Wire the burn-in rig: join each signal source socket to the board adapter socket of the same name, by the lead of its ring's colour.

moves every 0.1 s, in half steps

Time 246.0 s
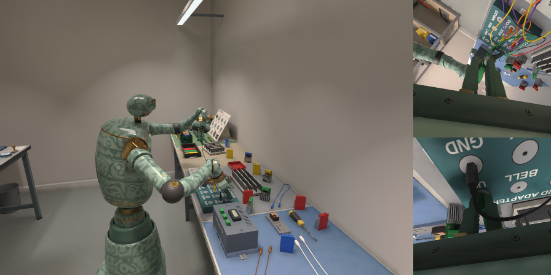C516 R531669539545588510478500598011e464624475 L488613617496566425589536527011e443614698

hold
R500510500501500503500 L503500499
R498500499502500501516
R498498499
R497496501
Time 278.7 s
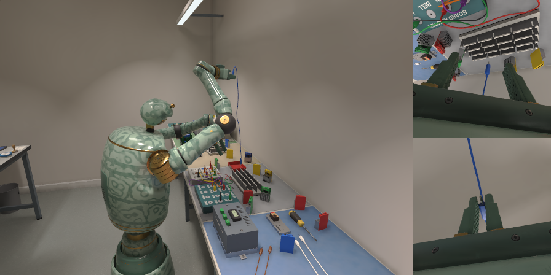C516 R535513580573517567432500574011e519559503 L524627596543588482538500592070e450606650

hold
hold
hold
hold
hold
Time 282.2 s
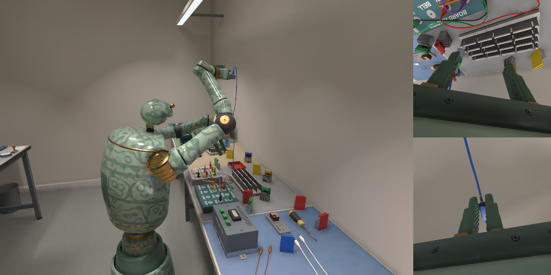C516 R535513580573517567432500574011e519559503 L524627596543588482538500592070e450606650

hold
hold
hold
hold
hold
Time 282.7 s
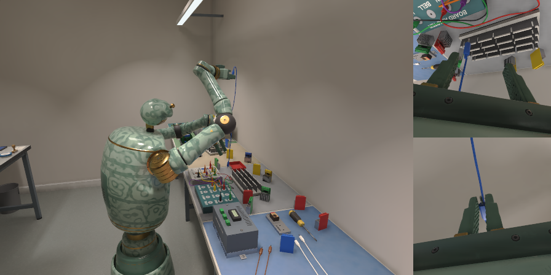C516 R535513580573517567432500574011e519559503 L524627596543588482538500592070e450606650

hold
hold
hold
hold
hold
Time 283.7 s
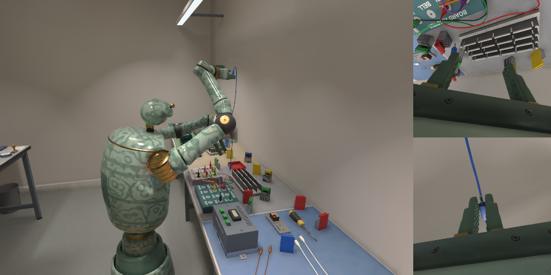C516 R535513580573517567432500574011e519559503 L524627596543588482538500592070e450606650

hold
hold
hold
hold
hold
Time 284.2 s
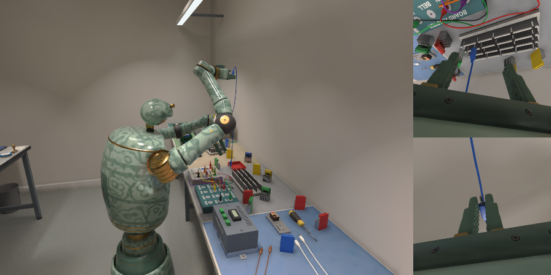C516 R535513580573517567432500574011e519559503 L524627596543588482538500592070e450606650

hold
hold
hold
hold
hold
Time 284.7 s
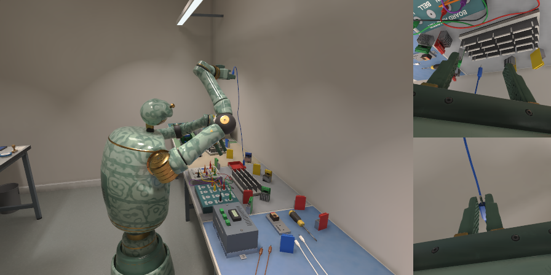C516 R535513580573517567432500574011e519559503 L524627596543588482538500592070e450606650

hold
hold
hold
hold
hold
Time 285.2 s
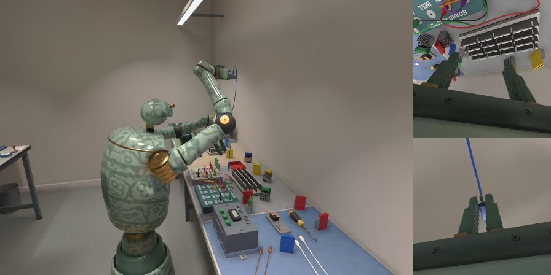C516 R535513580573517567432500574011e519559503 L524627596543588482538500592070e450606650

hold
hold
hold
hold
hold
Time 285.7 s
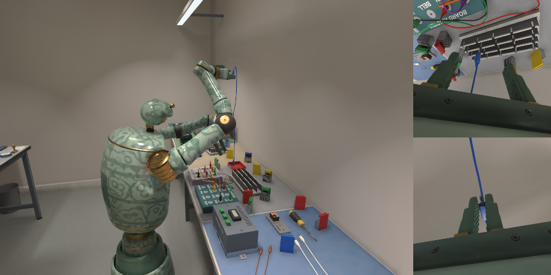C516 R535513580573517567432500574011e519559503 L524627596543588482538500592070e450606650

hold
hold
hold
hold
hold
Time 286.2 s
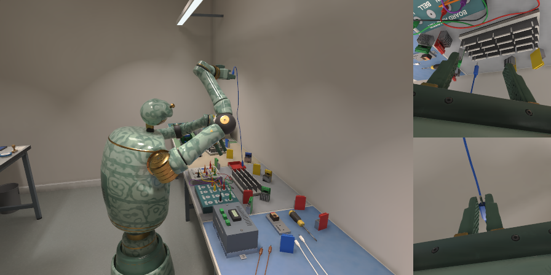C516 R535513580573517567432500574011e519559503 L524627596543588482538500592070e450606650

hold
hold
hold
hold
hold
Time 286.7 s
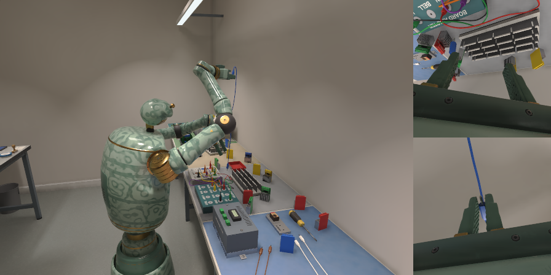C516 R535513580573517567432500574011e519559503 L524627596543588482538500592070e450606650

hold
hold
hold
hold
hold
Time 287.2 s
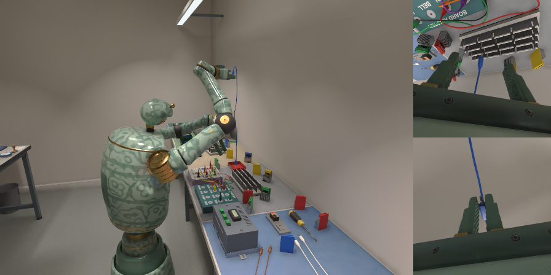C516 R535513580573517567432500574011e519559503 L524627596543588482538500592070e450606650

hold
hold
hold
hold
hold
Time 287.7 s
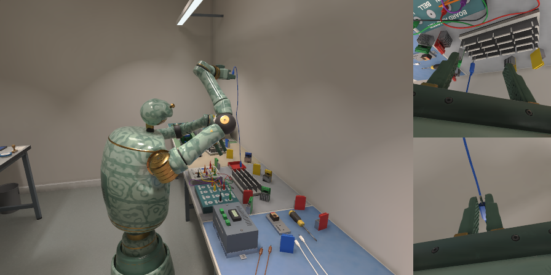C516 R535513580573517567432500574011e519559503 L524627596543588482538500592070e450606650

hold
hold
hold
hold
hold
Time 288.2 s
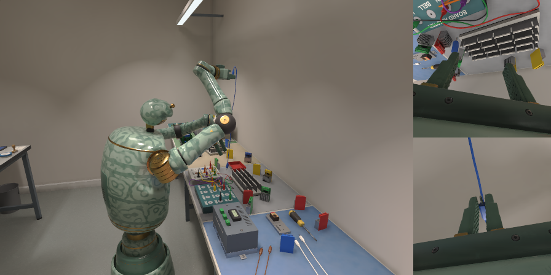C516 R535513580573517567432500574011e519559503 L524627596543588482538500592070e450606650

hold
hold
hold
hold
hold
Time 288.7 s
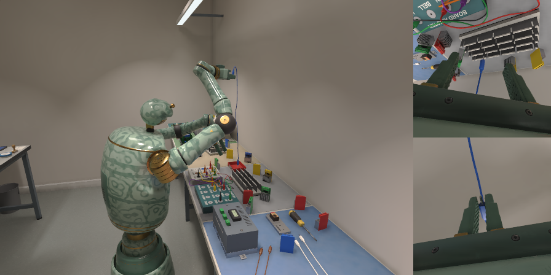C516 R535513580573517567432500574011e519559503 L524627596543588482538500592070e450606650

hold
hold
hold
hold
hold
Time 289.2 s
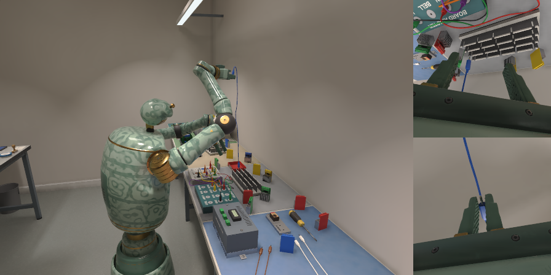C516 R535513580573517567432500574011e519559503 L524627596543588482538500592070e450606650

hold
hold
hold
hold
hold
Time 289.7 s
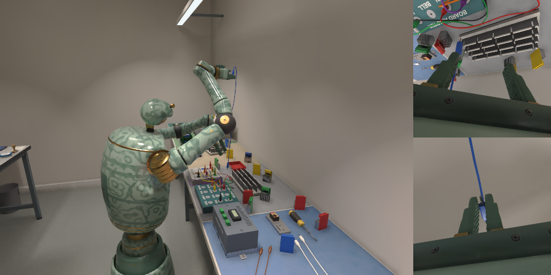C516 R535513580573517567432500574011e519559503 L524627596543588482538500592070e450606650

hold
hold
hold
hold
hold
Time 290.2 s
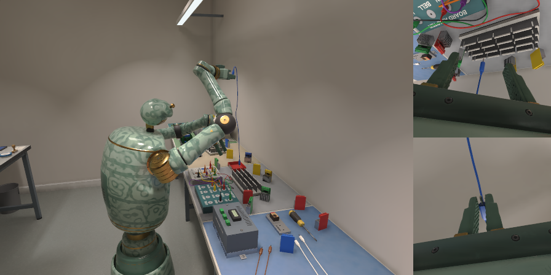C516 R535513580573517567432500574011e519559503 L524627596543588482538500592070e450606650

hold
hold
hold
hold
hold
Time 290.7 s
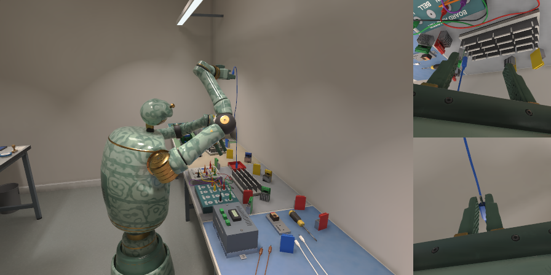C516 R535513580573517567432500574011e519559503 L524627596543588482538500592070e450606650

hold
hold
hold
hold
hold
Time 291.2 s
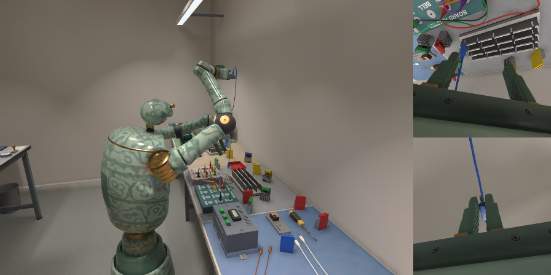C516 R535513580573517567432500574011e519559503 L524627596543588482538500592070e450606650

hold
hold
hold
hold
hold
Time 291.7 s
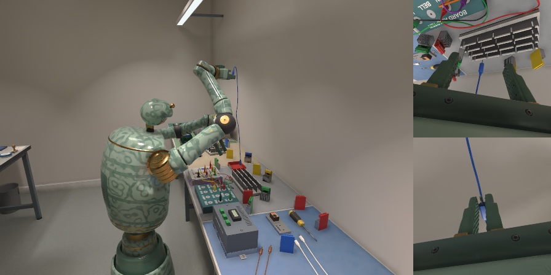C516 R535513580573517567432500574011e519559503 L524627596543588482538500592070e450606650

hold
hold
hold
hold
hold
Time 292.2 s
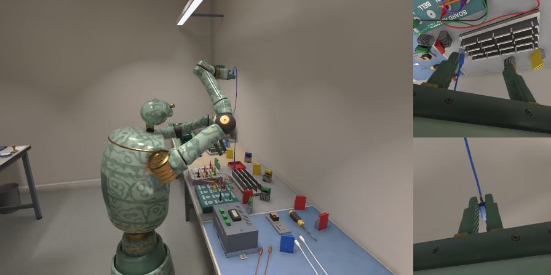C516 R535513580573517567432500574011e519559503 L524627596543588482538500592070e450606650

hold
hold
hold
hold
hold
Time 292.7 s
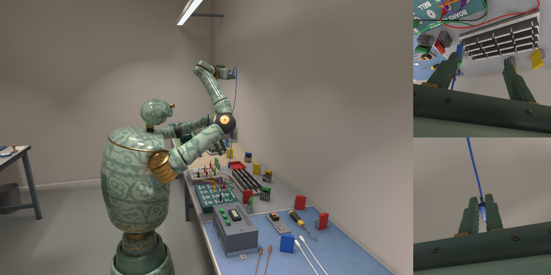C516 R535513580573517567432500574011e519559503 L524627596543588482538500592070e450606650

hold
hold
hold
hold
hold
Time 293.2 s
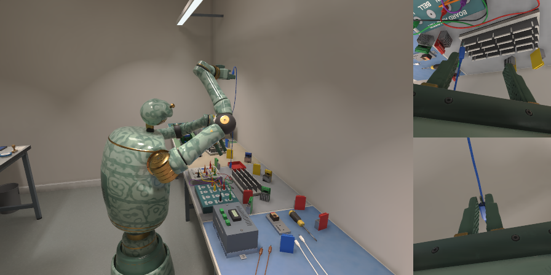C516 R535513580573517567432500574011e519559503 L524627596543588482538500592070e450606650

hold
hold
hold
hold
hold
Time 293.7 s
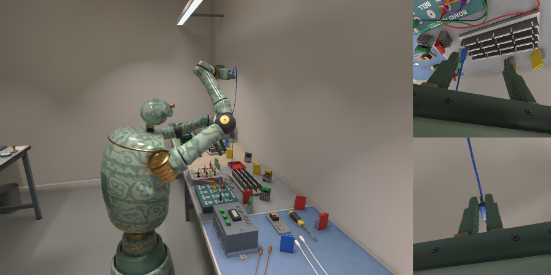C516 R535513580573517567432500574011e519559503 L524627596543588482538500592070e450606650

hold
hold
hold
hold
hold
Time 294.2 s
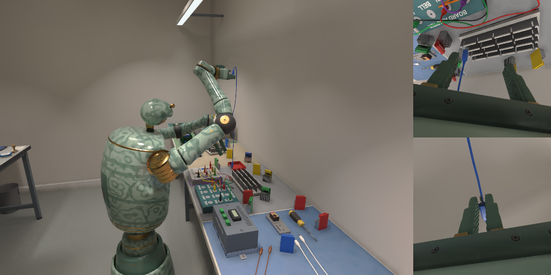C516 R535513580573517567432500574011e519559503 L524627596543588482538500592070e450606650

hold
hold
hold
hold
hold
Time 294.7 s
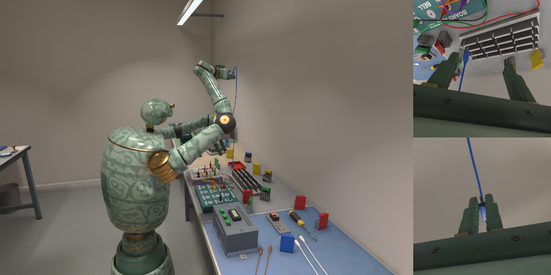C516 R535513580573517567432500574011e519559503 L524627596543588482538500592070e450606650

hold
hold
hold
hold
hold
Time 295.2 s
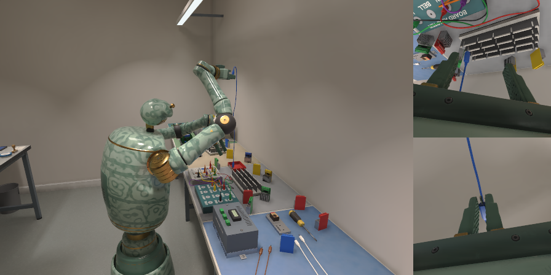C516 R535513580573517567432500574011e519559503 L524627596543588482538500592070e450606650

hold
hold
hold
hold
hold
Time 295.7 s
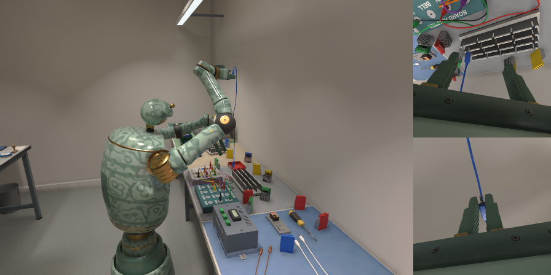C516 R535513580573517567432500574011e519559503 L524627596543588482538500592070e450606650

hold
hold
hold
L513526477499502502480
L526554457498504505500
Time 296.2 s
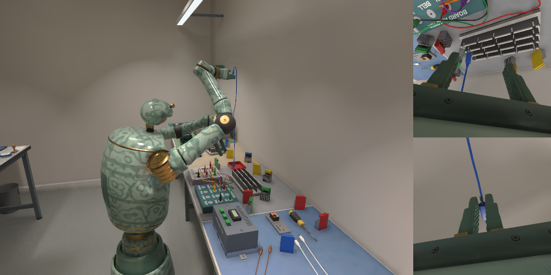C516 R535513580573517567432500574011e519559503 L525629594543588481539501592070e451607648

L530558452497502507500
L524546461497502503500
L513526477497502501500
hold
hold
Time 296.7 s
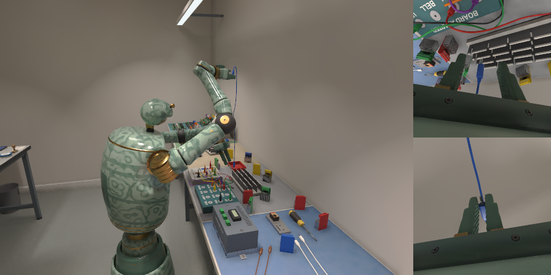C516 R535513580573517567432500574011e519559503 L531639586539589478540504591050e457613642

hold
hold
hold
hold
hold
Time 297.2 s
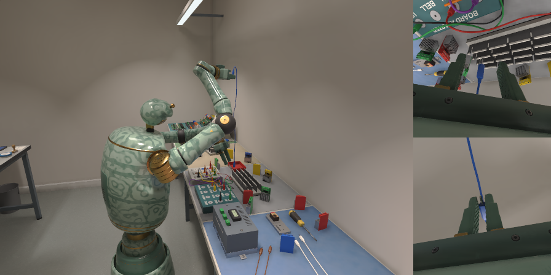C516 R535513580573517567432500574011e519559503 L531639586539589478540504591050e456613642

hold
L501500498500500500484
L519508493
L536514488503500499500
L539512487
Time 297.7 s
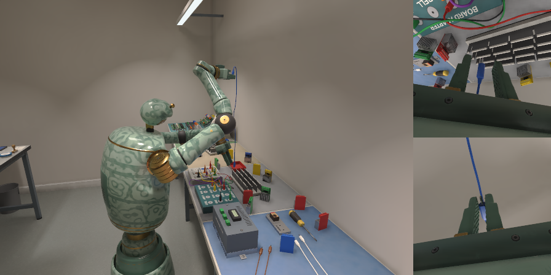C516 R535513580573517567433500574011e519559503 L535641585539590479540504591034e459614639

L532504488
L519500493
hold
hold
L498498499500500500466
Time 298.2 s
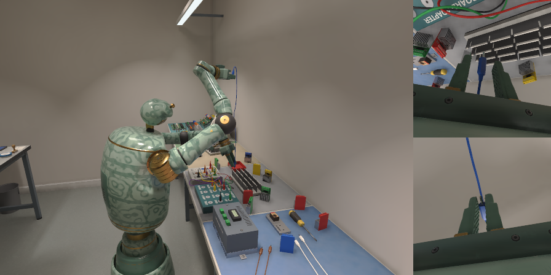C516 R535513580573517567432500574011e519559503 L539641584539590479540503591034e462614636

hold
hold
hold
hold
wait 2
R508512473497494503500 L488490512500496500500
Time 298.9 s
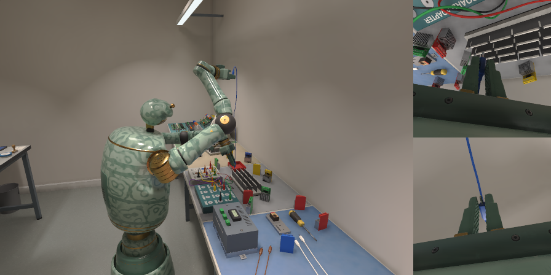C516 R535514580572517567432500573011e519559503 L539641584539590479540504592011e462614636

R520528445492486507500 L477480527500492500500
R533540416490478513500 L466468542500490500500
R537550403487474518500 L456460553502488501500
R532562405485472519500 L454456558502488501500
R523570414485470518500 L451458559502488501500
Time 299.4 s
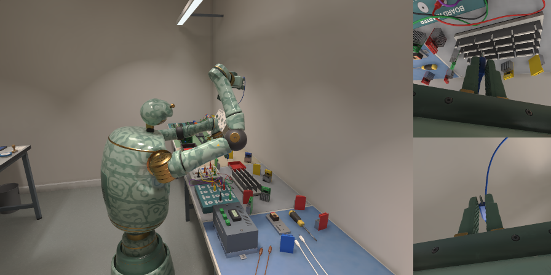C516 R544527557553533578418497556011e528571483 L529632597542589484530502595011e453608646

R515580428485470518500e518564431 L451458561500486500500
R507588440485470518500e513564442 L451456561500486500500
R498594451485468518500e508566444 L451456561502486501500
R489596462485468519500e503560451 L453456560502486501500
R480600471485468519500e500560461 L453456560503486499500
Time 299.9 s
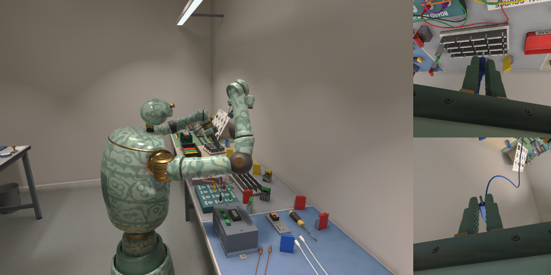C516 R544552543522549584406489531011e531589467 L516620613544589491518501598011e439600657

R472602483485470518500 L451456559501488498500
R466604493485468518500 L451456561501488498500
R459608499487468518500 L451456561500486500500e446478522
R451610506487468518500 L451456559500486500500e447484520
R445614515488468517500 L451456559501486498500
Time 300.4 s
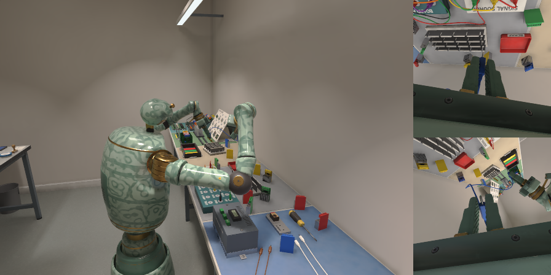C516 R534581543490560580403476505011e530606459 L503609629547588497505501600011e424595664

R439616527488468517500e493572510 L452456562501486498500
R437612533488468517500e493570521 L454456558501486498500
R444592532492474514500e492558523 L462466546501490498500
R457568527493482510500e494544519 L472476533500492500500
R476536513 L485486518
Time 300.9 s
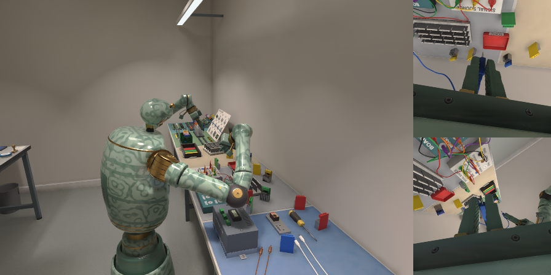C516 R520606551465563569408464486011e527623463 L493600642548588502495500600011e411590667

R494510504499498502500
hold
hold
hold
hold
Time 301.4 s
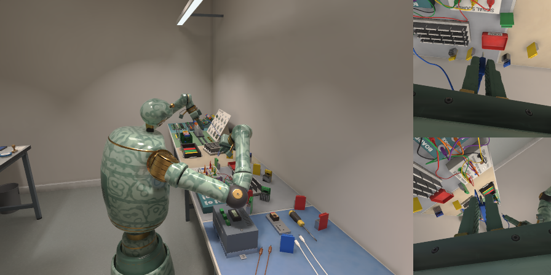C516 R520606551465563569408464486011e527624464 L493599642548588502495500600011e411590667

hold
hold
hold
hold
hold
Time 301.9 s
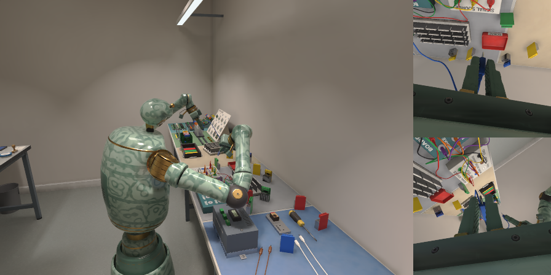C516 R520606551465563569408464486011e527624464 L493599642548588502495500600011e411590667

R498500499 L498506499
R498510499 L498540499
R497518501498498499500 L500580500
R499524502 L500606500
R499528502 L498618499
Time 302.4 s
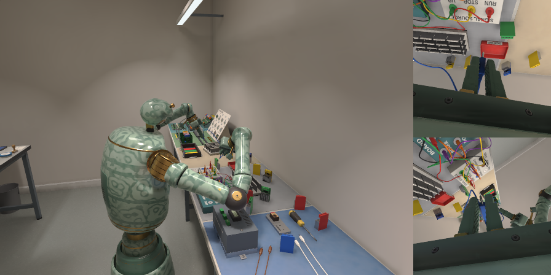C516 R520611551464564568408464485011e527626463 L493618642548588502495500600011e407598668

R498528499498500499500 L498622499
R498522499 L498620499
R500518500 L498622499
R500514500 L497618501
R498508499 L498602499
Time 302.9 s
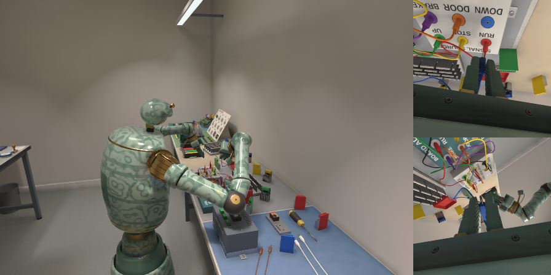C516 R520616551465564568408464486011e525630462 L493651642548588502495501600011e400613668

L498582499
L498558499
L500538500
L500516500
hold
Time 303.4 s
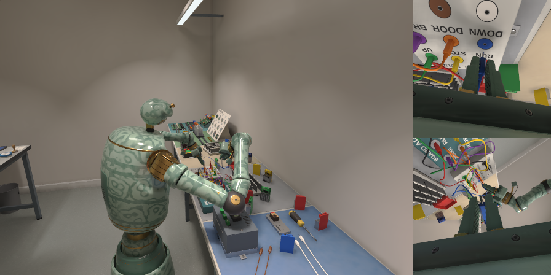C516 R520616551465564568408464486011e525630462 L493663642548588502495500600011e399618667

L498498499
hold
hold
L496504500
L491508500
L491510500
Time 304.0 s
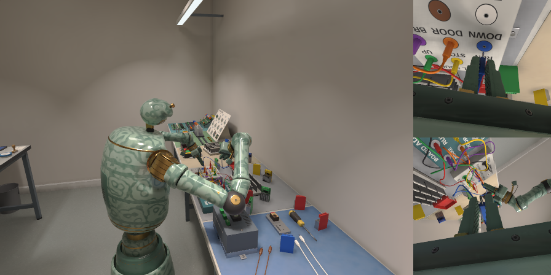C516 R520616551465564568408464486011e525630462 L492664642548588502495501600011e398618667

L496510500
L498512499
L499514497
L500510500
L500504500
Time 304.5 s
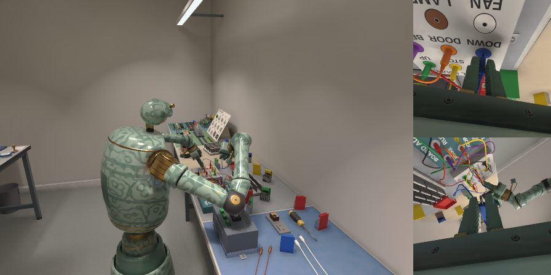C516 R520616551465564568408464486011e525630462 L492667642548588502495500600011e397619666

hold
hold
L500506500
L500512500
L502524501501502503500
L502532501500502504500
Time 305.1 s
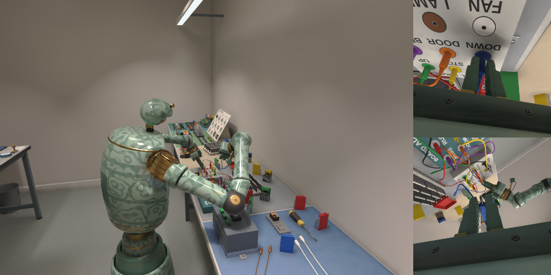C516 R520616551465564568408464486011e525630462 L492669642548588502496500600011e397620666

L502528501500500504500
R501500503500498500500 L502524501
hold
R503500503
hold
